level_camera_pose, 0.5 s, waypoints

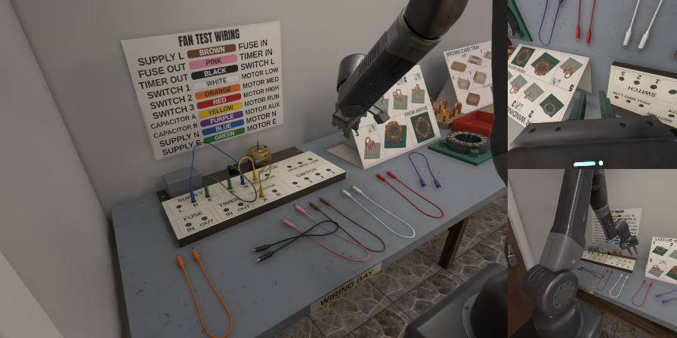R 258 337 778, 19 82 54, -75 47 -47, 24. Base. Camera 1335, -4 49 87, 100 9 0
R564584444519582554425547453024 B500500500

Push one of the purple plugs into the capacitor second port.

R589593445544590491411542485024
